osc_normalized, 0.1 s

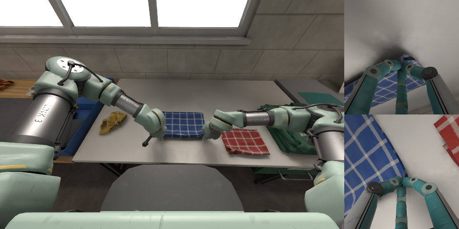R 446 -194 860, 31 0 -95, -87 -40 -28, 1, tips 0 -6 148, 5 7 147, -9 5 147. L 455 72 861, 34 0 -94, 8 100 3, 2, tips 0 8 148, 9 -4 147, -8 -4 148. Base. Head 0 49. Camera 105 -1 1428, 66 0 -75, 0 -100 0

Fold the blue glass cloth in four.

[-0.051, 0.004, -0.017, 0.010, 0.012, -0.024, 0.62, 0.000, 0.000, 0.000, 0.000, 0.000, 0.000, 0.000, 0.000, 0.000, -0.051, 0.003, -0.017, 0.000, 0.011, -0.001, 0.62, 0.000, 0.000, 0.000, 0.000, 0.000, 0.000, 0.000, 0.000, 0.000, 0.000, 0.000, 0.000, 0.000, 0.000]
